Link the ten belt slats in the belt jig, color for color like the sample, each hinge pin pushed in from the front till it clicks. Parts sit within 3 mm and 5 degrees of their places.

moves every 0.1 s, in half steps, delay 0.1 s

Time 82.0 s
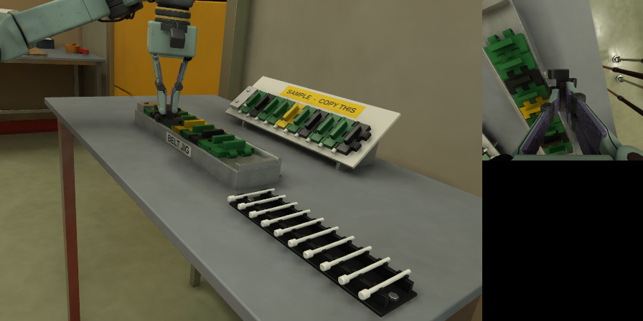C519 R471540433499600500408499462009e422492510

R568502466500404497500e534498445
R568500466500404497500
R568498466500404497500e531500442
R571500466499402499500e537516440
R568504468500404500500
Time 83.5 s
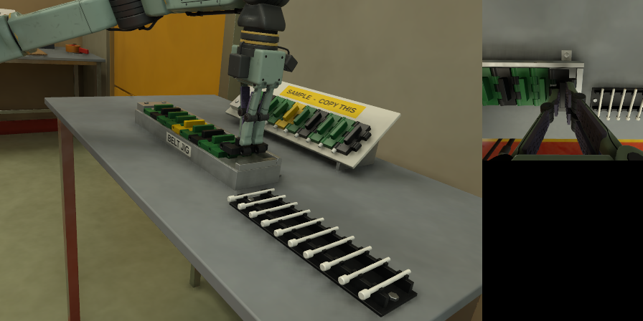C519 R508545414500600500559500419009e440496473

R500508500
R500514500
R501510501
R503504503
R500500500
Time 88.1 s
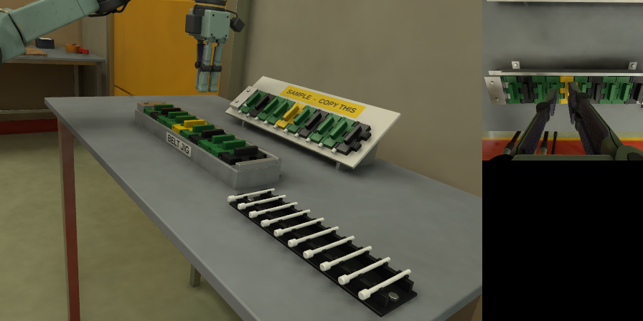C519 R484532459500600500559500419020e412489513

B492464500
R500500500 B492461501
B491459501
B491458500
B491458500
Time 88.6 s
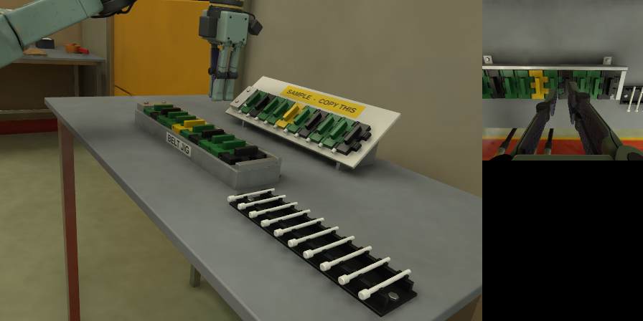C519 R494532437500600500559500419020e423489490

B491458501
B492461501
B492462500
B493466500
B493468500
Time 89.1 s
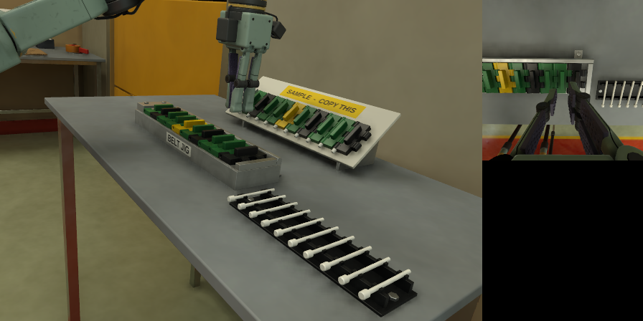C519 R503532418500600500559500420020e432489470

B494473501
B495477501
B497482500
B498488500
B498493500
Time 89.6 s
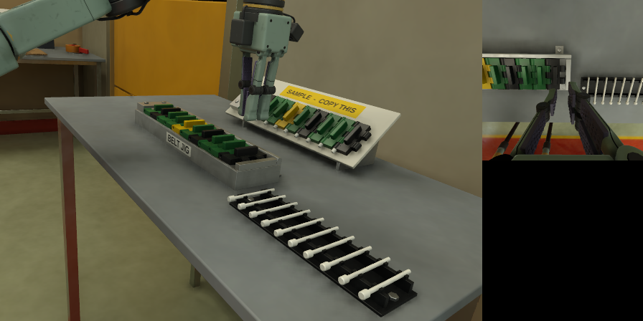C519 R508532407500600500559500420020e437489460

hold
hold
hold
hold
hold
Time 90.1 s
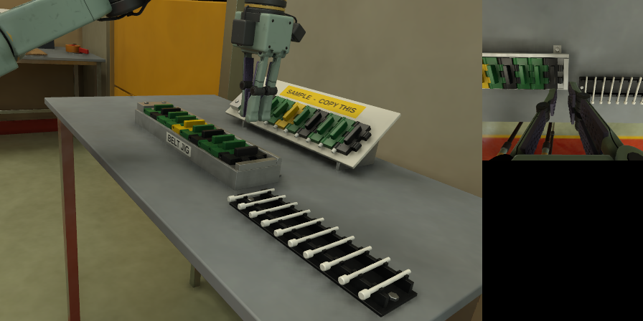C519 R508532407500600500560500420020e437489459

R497506484500500500496
R491514465
R485526438
R479536417
R478542407e545532478
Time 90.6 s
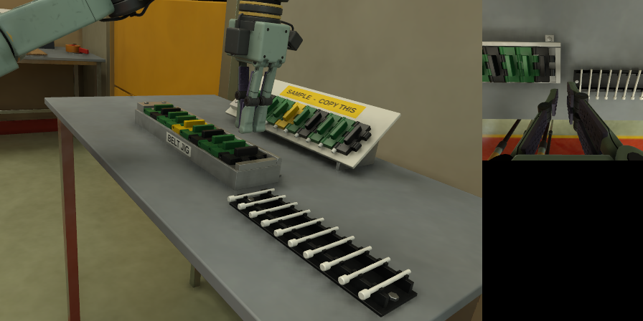C519 R505537394500600500560500420016e441490456

R479546411e549542477
R485556435
R491560463
R495548483
R499532496
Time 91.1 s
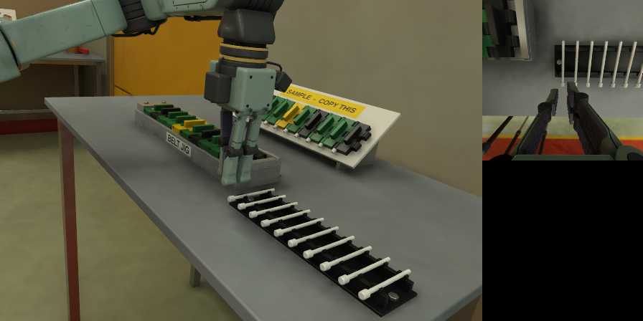C519 R502551379500600500560500420016e449497452

R500516500
hold
hold
R500512503
R500524503500502500500
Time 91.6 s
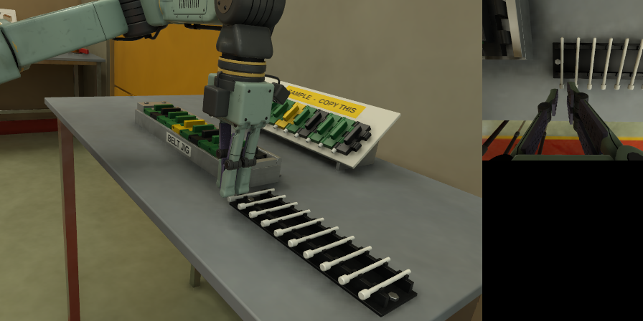C519 R502554379500600500560500420016e449498452

R499526501
R500520500
R500512500
hold
hold
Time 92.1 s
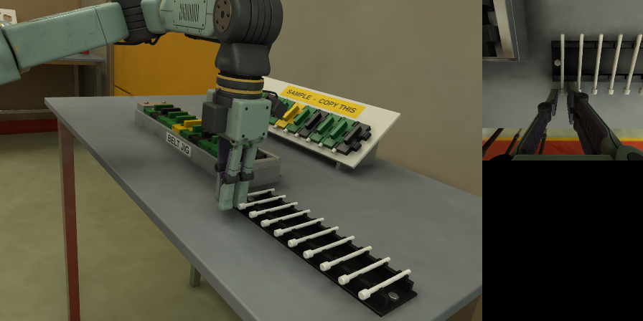C519 R502559379500600500559500419016e450501453

R500500500500500500484
hold
hold
hold
hold
hold
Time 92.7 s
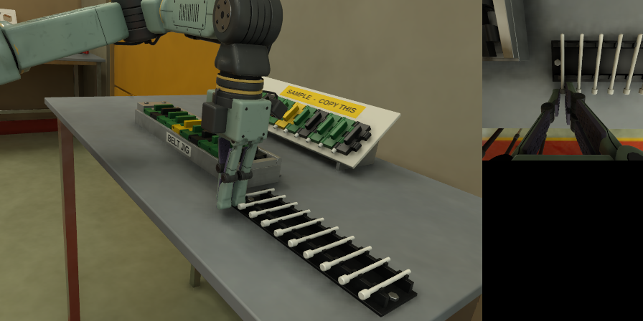C519 R502559379500600500559500419008e450501453

R500498500
R497484500
R492470500
R467466502
R442468507
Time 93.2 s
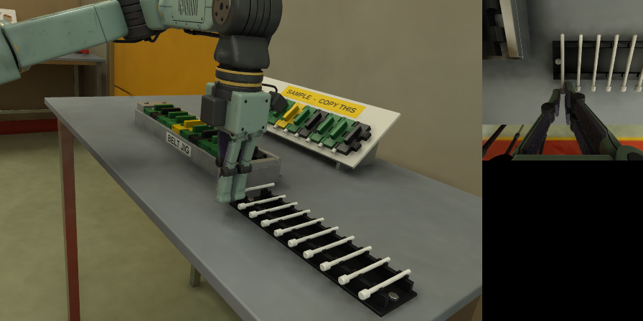C519 R500555379500600500559500419007e447498454

R426476526e451490541
R422488548e438500553
R426498567e424510562
R433502579e416516562
R437504583e410522559
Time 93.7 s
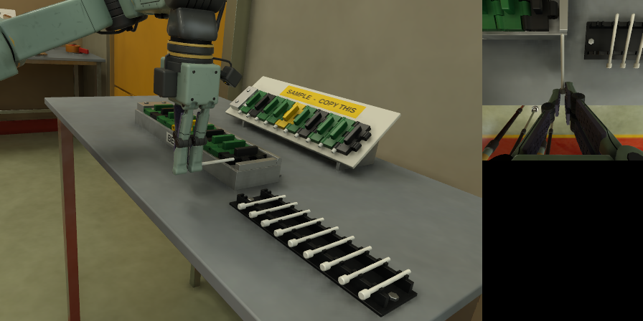C519 R480550391501600500559499419007e429498469

R439504584
R440504583
R439504584
R437504586
R437504586e380516522
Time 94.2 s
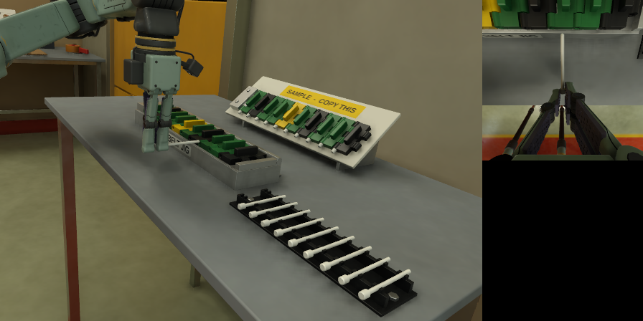C519 R464551414501600500559499419007e400505481

R439504584e375504510
R440502580e378508502
R439504582e376498488
R440504583e379498479
R439504584e383492468
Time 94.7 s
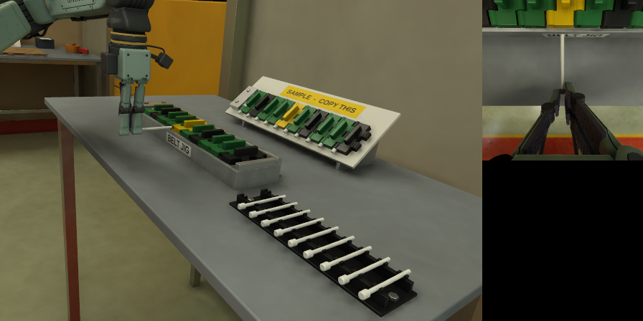C519 R447552437500600500559500419007e366507480

R440504580e394502466
R439502582501498501500e400500461
R443502578e416492457
R451502568
R462502553
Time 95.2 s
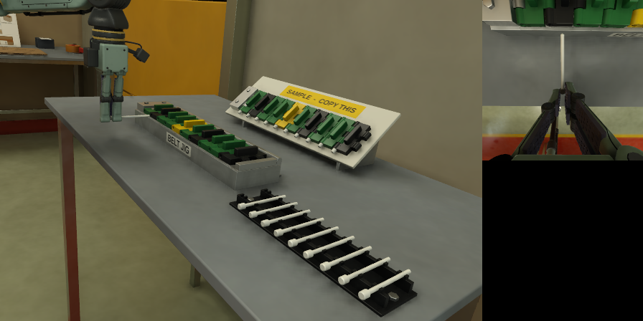C519 R431553458500600500560500420007e341507469

R478502538
R489502523
R495500512
hold
hold
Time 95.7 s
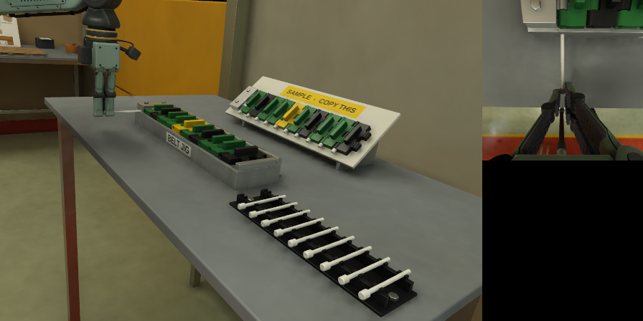C519 R426554466500600500559500420007e337509468

hold
R504500502
R510500505500502500500
R515502511
R520502514
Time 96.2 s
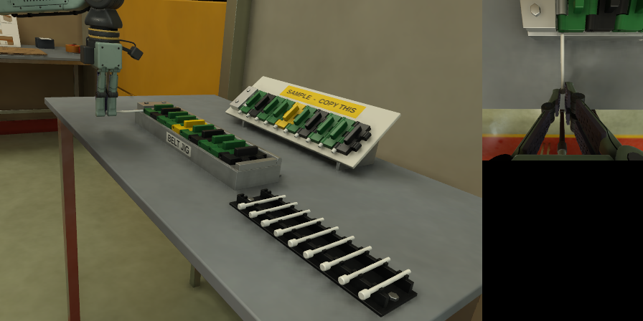C519 R427554467500600500559500419007e338509468

R530500521
R538500528
R541500531
R539500529
R533498524
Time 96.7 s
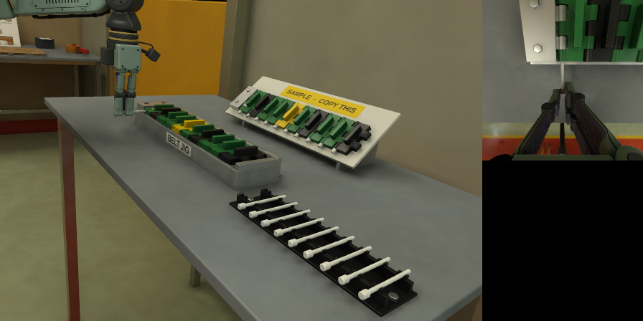C519 R437554474498600499559500419007e349508474

R526500520
hold
R507500505
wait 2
R500500500500500500500
hold
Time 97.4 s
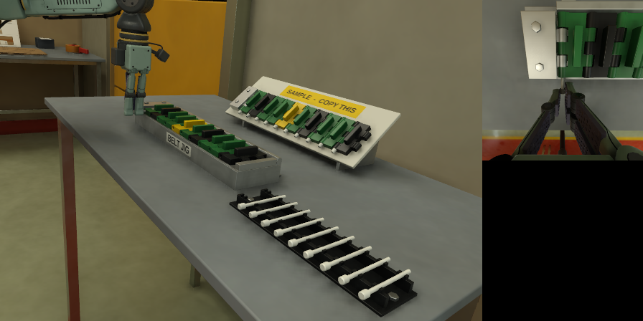C519 R440554476499600500559500419007e352507475

hold
hold
R500500500500500500510
R500500500500500500508
hold
hold
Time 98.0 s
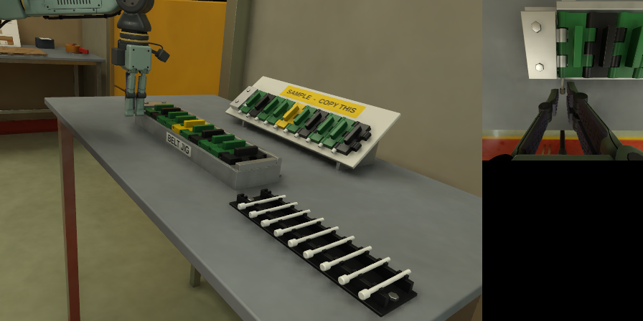C519 R440554476499600500559500419016e352507475

R495500497
R485500489500500497500
R477498483
R475498484
R479500492
